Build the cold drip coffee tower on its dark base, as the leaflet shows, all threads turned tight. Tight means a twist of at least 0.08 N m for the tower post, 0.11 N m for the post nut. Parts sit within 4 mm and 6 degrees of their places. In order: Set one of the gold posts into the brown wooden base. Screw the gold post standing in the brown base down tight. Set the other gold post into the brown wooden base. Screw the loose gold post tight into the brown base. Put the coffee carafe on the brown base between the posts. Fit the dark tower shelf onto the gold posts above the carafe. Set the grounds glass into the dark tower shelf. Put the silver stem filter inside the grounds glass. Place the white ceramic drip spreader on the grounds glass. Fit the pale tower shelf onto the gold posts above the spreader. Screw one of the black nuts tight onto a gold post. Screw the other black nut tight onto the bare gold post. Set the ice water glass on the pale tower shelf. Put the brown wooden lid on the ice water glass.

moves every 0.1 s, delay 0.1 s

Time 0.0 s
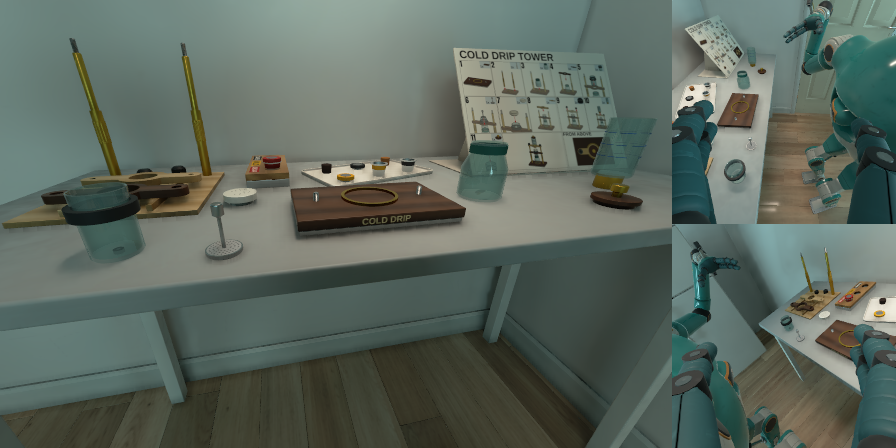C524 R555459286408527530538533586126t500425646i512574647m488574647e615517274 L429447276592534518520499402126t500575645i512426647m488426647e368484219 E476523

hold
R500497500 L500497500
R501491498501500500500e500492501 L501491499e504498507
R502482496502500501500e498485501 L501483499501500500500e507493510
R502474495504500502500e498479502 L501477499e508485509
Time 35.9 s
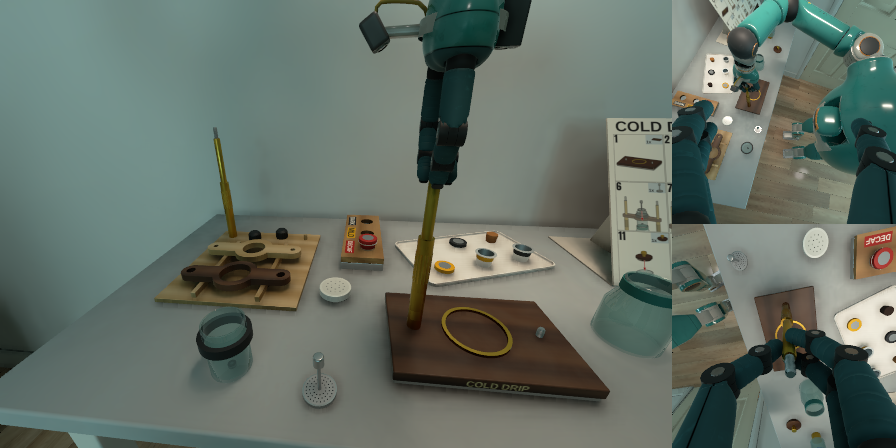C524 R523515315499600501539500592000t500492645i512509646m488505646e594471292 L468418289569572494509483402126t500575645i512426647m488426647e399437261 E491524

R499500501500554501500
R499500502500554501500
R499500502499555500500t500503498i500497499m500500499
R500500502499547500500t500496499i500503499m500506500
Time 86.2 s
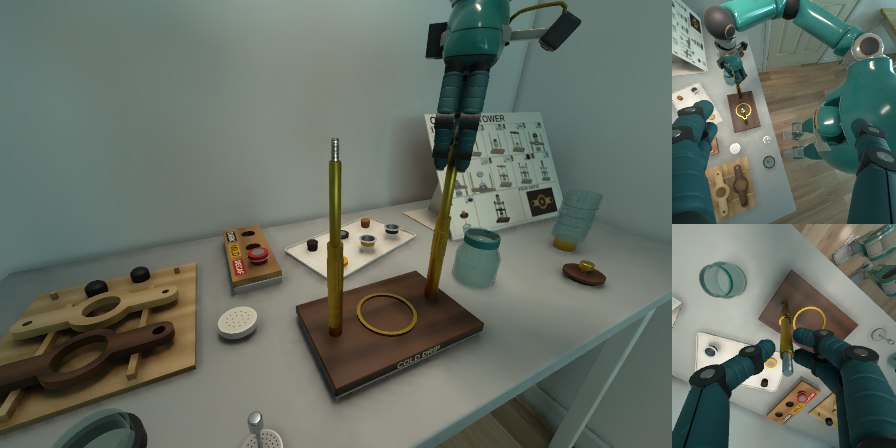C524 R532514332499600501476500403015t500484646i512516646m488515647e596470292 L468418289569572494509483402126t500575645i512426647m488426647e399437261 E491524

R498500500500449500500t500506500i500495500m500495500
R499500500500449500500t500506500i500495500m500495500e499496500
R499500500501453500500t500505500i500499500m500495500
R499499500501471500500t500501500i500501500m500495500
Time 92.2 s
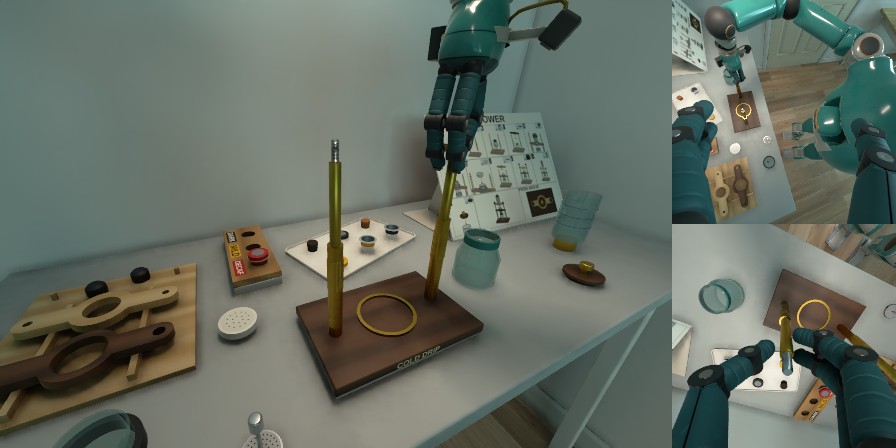C524 R532514332499600500455500411017t500483645i512516646m488516647e596470291 L468418289569572494509483402126t500575645i512426647m488426647e399437260 E491524

R498500500501446500500t500503500i500496500m500496500
R498501500500446500500t500504500m500495500e499497501
R499501500500446500500t500504500i500496500m500495500
R499500500501445500500t500504500i500495500m500495500
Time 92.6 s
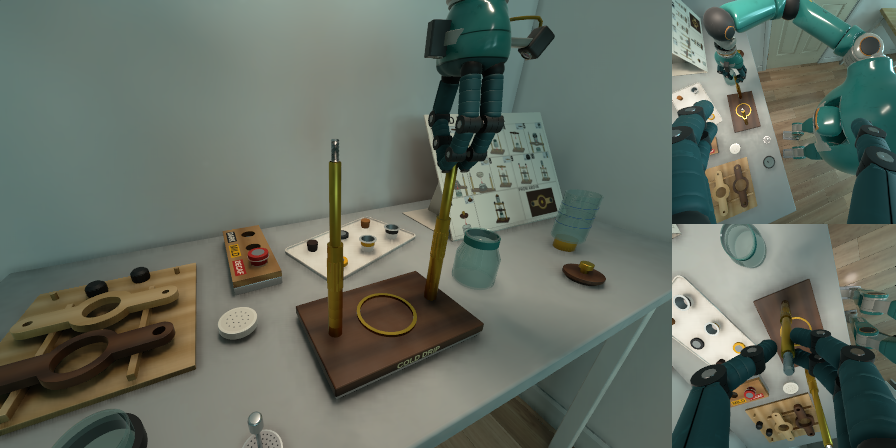C524 R532514332499600500534501406010t500486645i512513647m488512647e595469292 L468418289569572494509483402126t500575645i512426647m488426647e399437261 E491524

R499499499501449500500t500504500i500501500m500495500
R499500499500468500500t500504500i500501500m500495500
R499500500t500504501m500495500
Rt500504501
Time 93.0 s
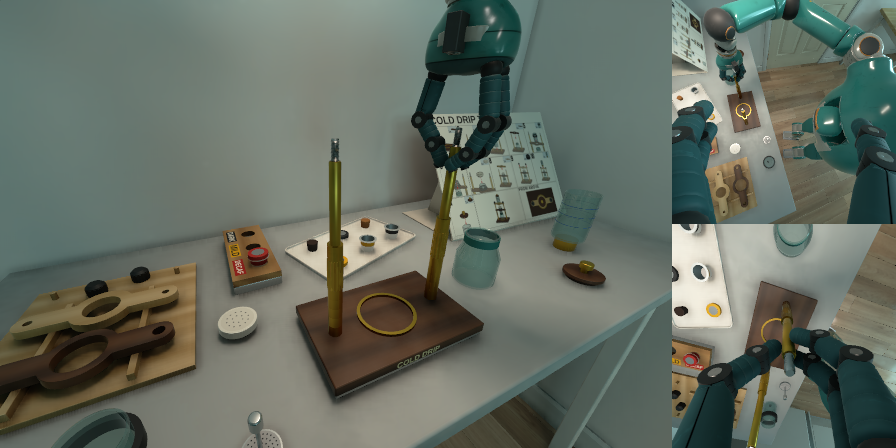C524 R531514331499600500574501433003t500490645i512514647m488507647e595470292 L468418289569572494509483402126t500575645i512426647m488426647e399437261 E491524

Rt500501499i500498499m500498499
R500500500500504500500t500503497i500495498m500497498
R501500500500522500500t500505496i500493497m500496497
R501500501500543500500t500504498i500495499m500498499
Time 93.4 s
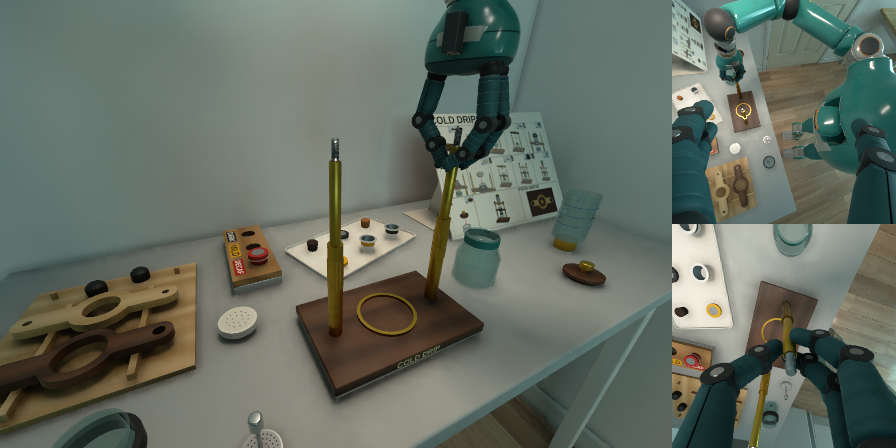C524 R531514331499600500564501423000t500492645i512512646m488504646e595470292 L468418289569572494509483402126t500575645i512426647m488426647e399437261 E491524

R502499501500553500500e501497499
R502499500500554500500
R502500499500554500500
R501501499499554500500
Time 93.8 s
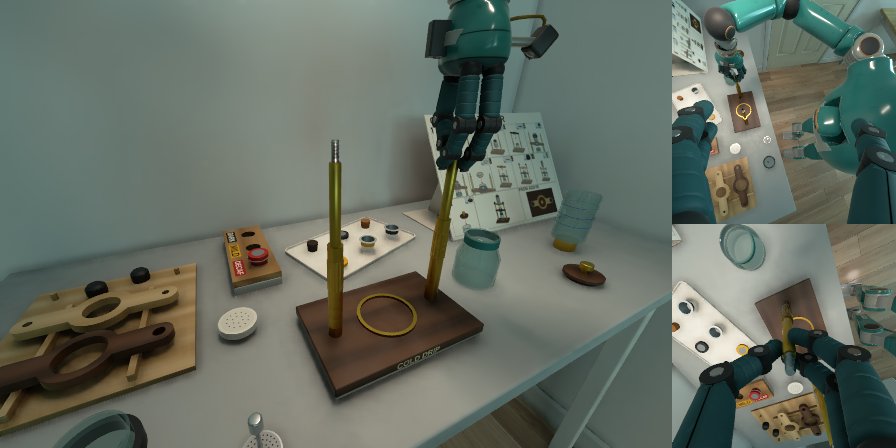C524 R532514332499600501489501401000t500491645i512511646m488504646e596470291 L468418289569572494509483402126t500575645i512426647m488426647e399437260 E491524

R501500499499554500500
R501500498499555500500t500506498
R500500498500555500500t500507497i500496498m500498499e502498499
R500500498500554500500
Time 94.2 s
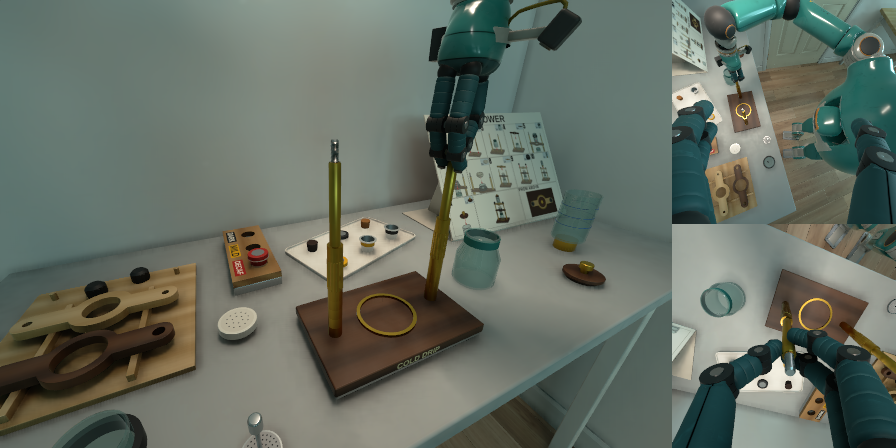C524 R533514332499600501420500440000t500491645i512511646m488504646e596470291 L468418289569572494509483402126t500575645i512426647m488426647e399437260 E491524

R499500497500554500500
R499500497499554501500
R498500497499554501500
R497500498500555500500e500498500
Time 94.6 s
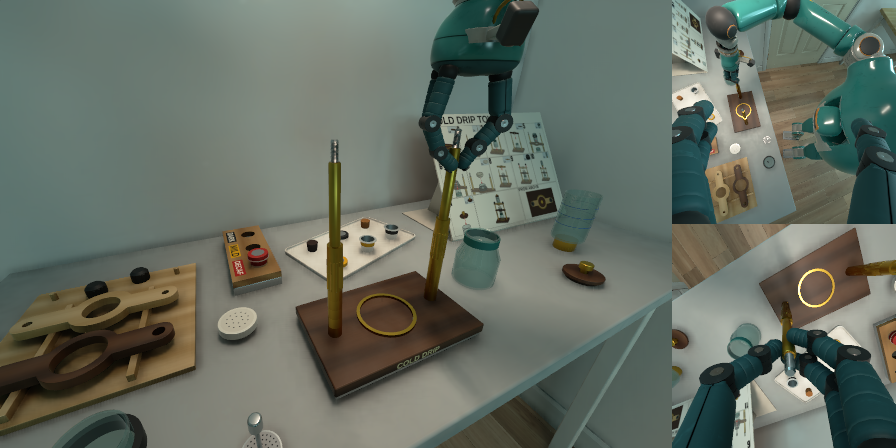C524 R533514331499600501402499518000t500492645i512511646m488504646e596470291 L468418289569572494509483402126t500575645i512426647m488426647e399437260 E491524

R497500498500554500500
R497500498500554501500
R496500499500554501500
R496500499500554500500
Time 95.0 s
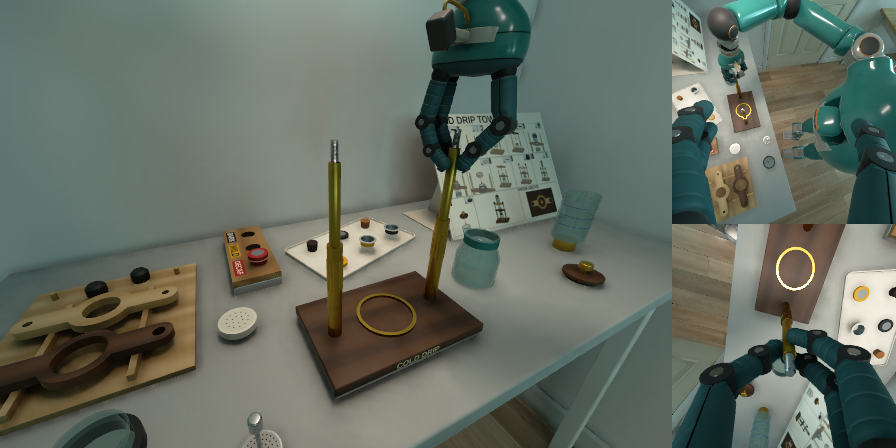C524 R533514330499600501445499584000t500491645i512511646m488504645e597470291 L468418289569572494509483402126t500575645i512426647m488426647e399437260 E491524

R496500500500554500500
R496500500500554501500e498498501
R496500501500554501500
R496500502500555500500
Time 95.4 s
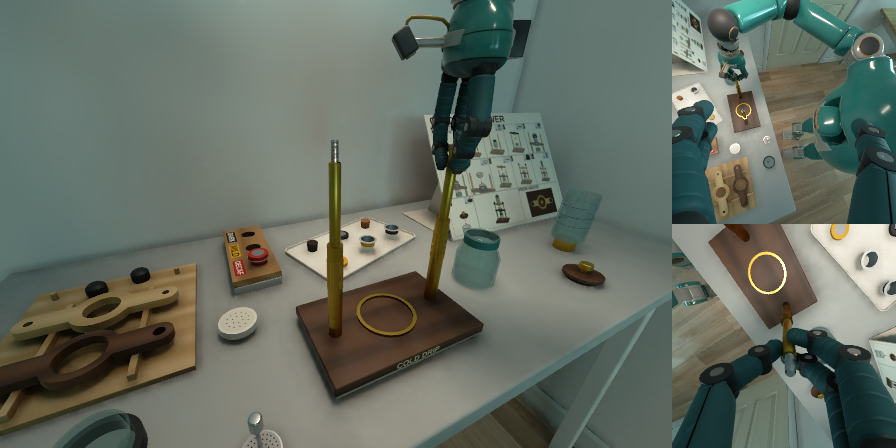C524 R532515330499600501524500597000t500492645i512511646m488504646e596470291 L468418289569572494509483402126t500575645i512426647m488426647e399437260 E491524

R497500502500555500500
R497500502500554500500
R498500503500554500500
R498500503500555500500t500505498m500499500e499498501
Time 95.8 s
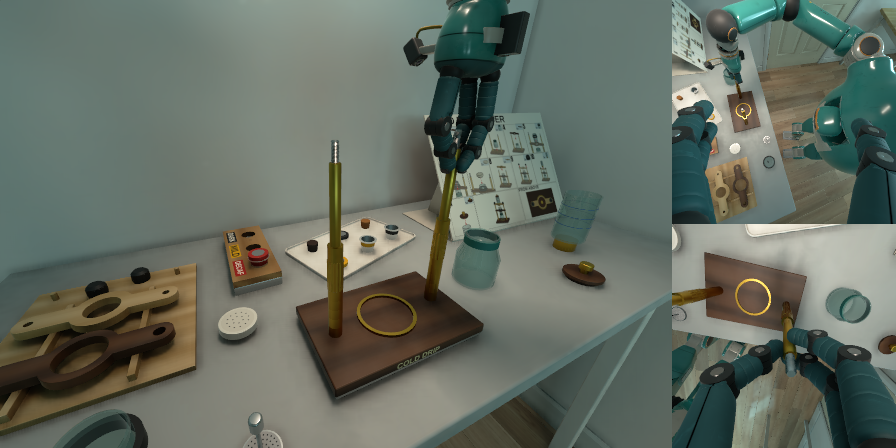C524 R531515330500600500587500549000t500492644i512511646m488504646e595471292 L468418289569572494509483402126t500575645i512426647m488426647e399437260 E491524

R499500503501555500500t500501500i500499500
R500500503501547500500t500499500i500501500m500501500
R500500501500509500500t500497500i500502500m500502500
R500500499500468500500t500496500i500503500m500503500
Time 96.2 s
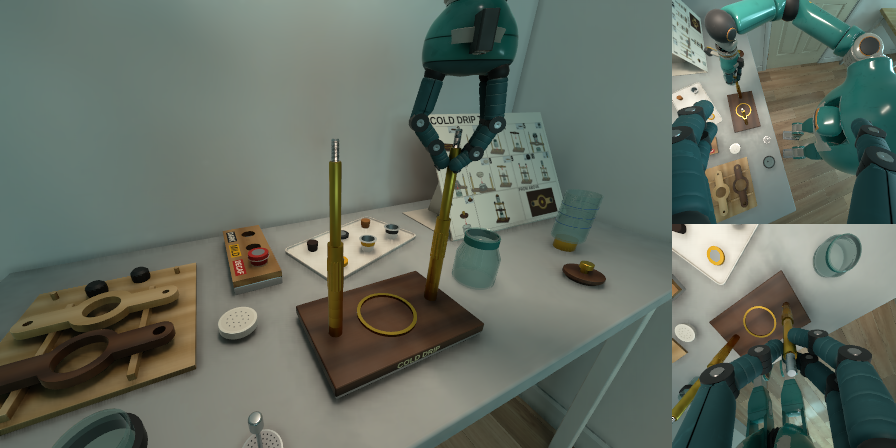C524 R531514331499600501600501498001t500491645i512512646m488505646e595471292 L468418289569572494509483402126t500575645i512426647m488426647e399437261 E491524

R500500499500449500500t500495500i500504500m500505500
R501500500500446500500t500495501i500506500m500512501
R502500500500446500500t500496500m500514501
R502500501500445500500t500497500i500501500m500514502e503496498
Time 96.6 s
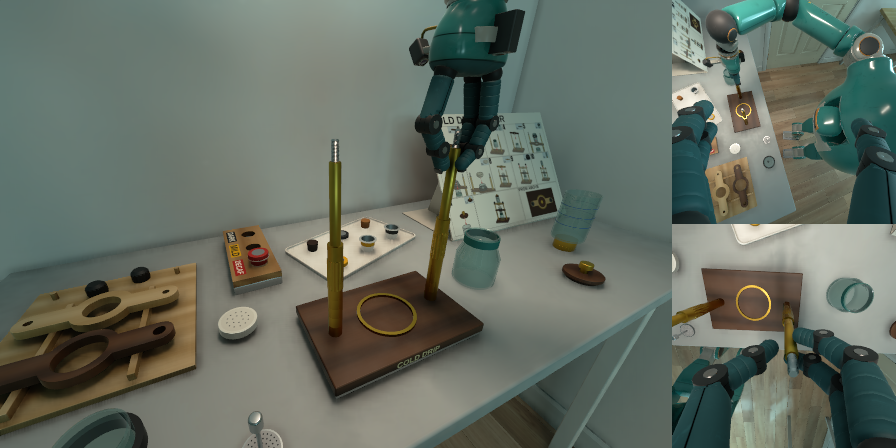C524 R531514330499600501573500569014t500485645i512518646m488513646e595471292 L468418289569572494509483402126t500575645i512426647m488426647e399437261 E491524

R501500500500445500500t500498500i500498500
R501499499500445501500m500500501
R501501499500445500500m500497500
R502500500500446500500
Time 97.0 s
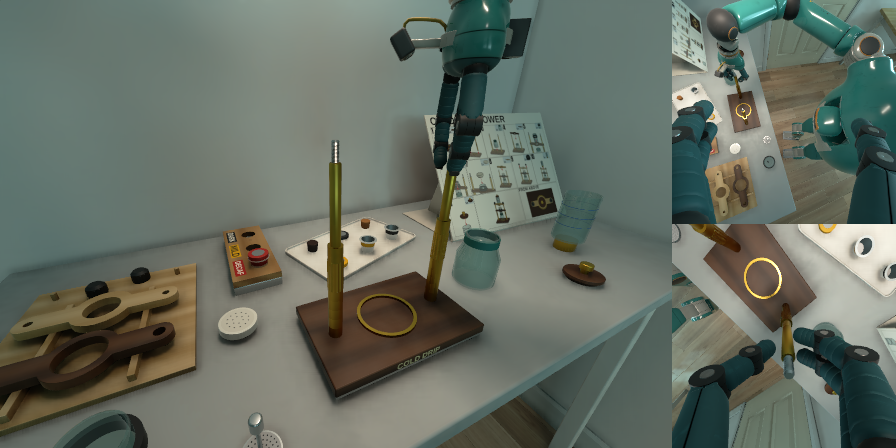C524 R532515330499600501499499600017t500483645i512516646m488518647e596470291 L468418289569572494509483402126t500575645i512426647m488426647e399437260 E491524

R502500500500446500500
R501500501500446500500
R501500501501446500500m500499500e501497500
R501500501501446500500
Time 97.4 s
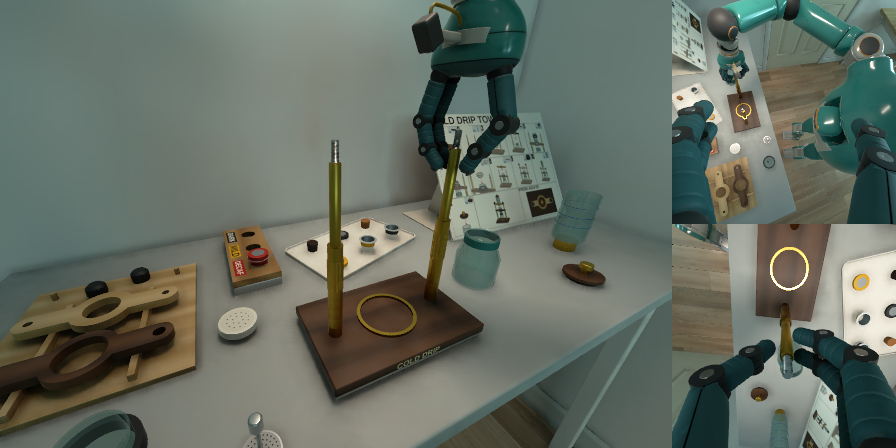C524 R533515330499600501427499568016t500483645i512516646m488517647e596470291 L468418289569572494509483402126t500575645i512426647m488426647e399437260 E491524

R501500501500445500500
R501500502500445500500
R500500502500446500500
R500500502500446500500
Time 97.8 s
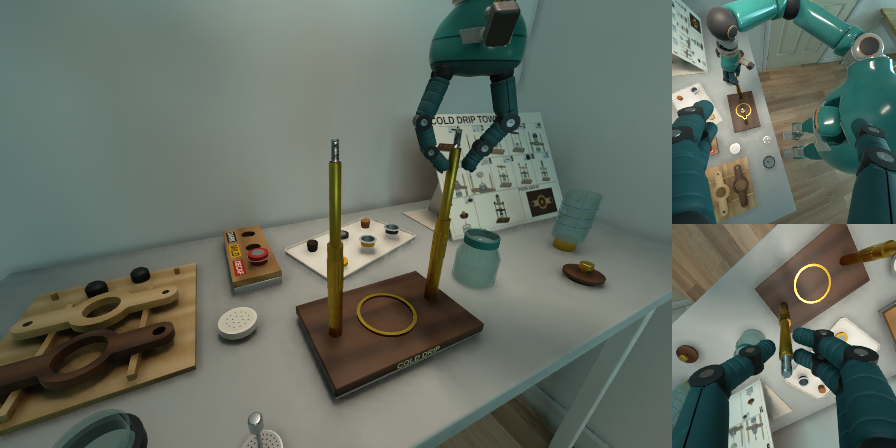C524 R533514331499600501400499503016t500483645i512516646m488516647e597470291 L468418289569572494509483402126t500575645i512426647m488426647e399437261 E491524

R499500501500445500500e499497501
R499500501501445500500
R499500501501446500500
R499500501500446500500
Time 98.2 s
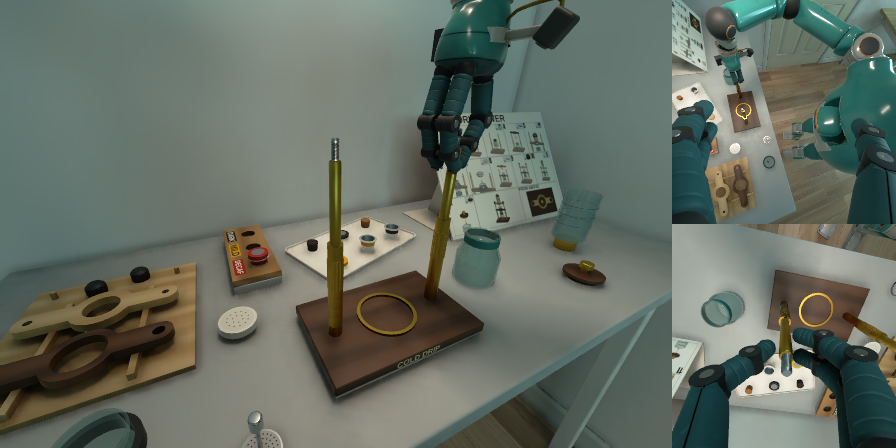C524 R532514331499600501437500422016t500483645i512516646m488516647e596469291 L468418289569572494509483402126t500575645i512426647m488426647e399437261 E491524

R499500501500446500500
R498500501501445500500t500504500i500496500m500496500
R498500500501445500500m500495500e499497500
R498500499500446500500t500504500i500495500m500495500
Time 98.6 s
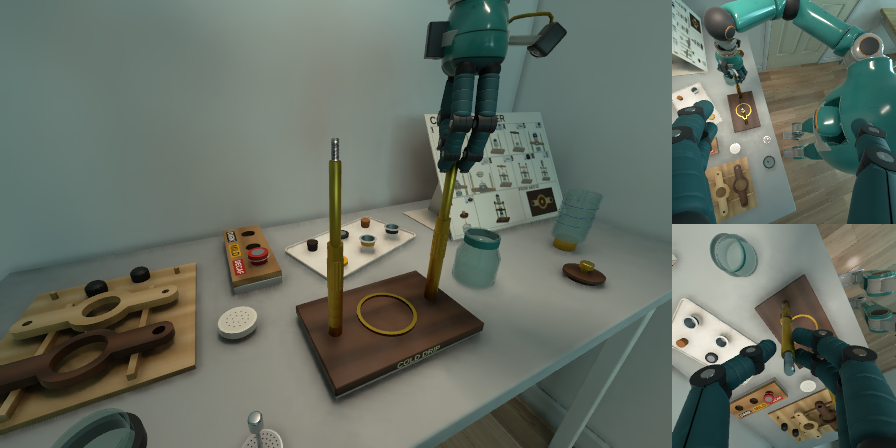C524 R532514332499600501514501401011t500486645i512514646m488513647e595470292 L468418289569572494509483402126t500575645i512426647m488426647e399437261 E491524

R499499499500446500500t500504500i500495500m500495500
R499501499500449500500t500504500i500501500m500495500
R499500500501468500500t500504500i500501500m500495500
Rt500505500m500495500
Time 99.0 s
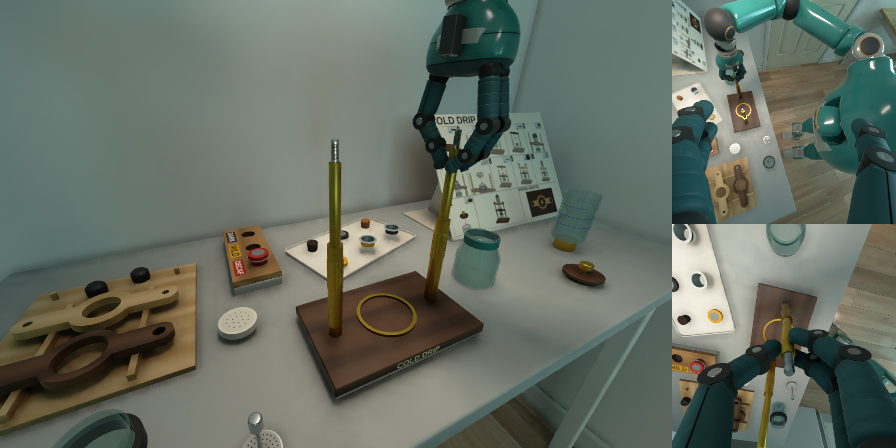C524 R531514331499600501573501432004t500490645i512514647m488508647e595470292 L468418289569572494509483402126t500575645i512426647m488426647e399437260 E491524

R500500500500498500500t500501499i500496499m500499499
Rt500503498i500492498m500497498
Rt500505497i500491497
R500500500500504500500t500504498i500494498
